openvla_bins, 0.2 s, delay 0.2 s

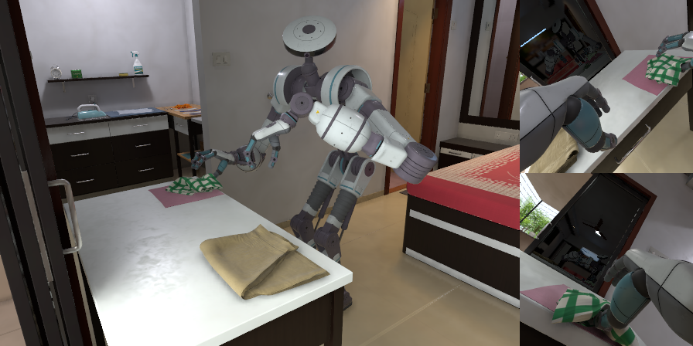R -249 1 1582, -63 71 -31, -47 -67 -57, 75, tips 21 10 153, 30 105 155, 5 106 154. L 7 -37 1324, -11 96 27, 96 3 27, 50, tips 21 -23 154, 30 -93 155, 6 -93 155. Base. Camera 1394, -3 -95 -30

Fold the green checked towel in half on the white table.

129 130 130 128 128 128 139 128 130 128 128 125 128 128 124 128 128 128 128 128 128 128 108 128 128 128 128 128 128 128 128 128 128 128 128
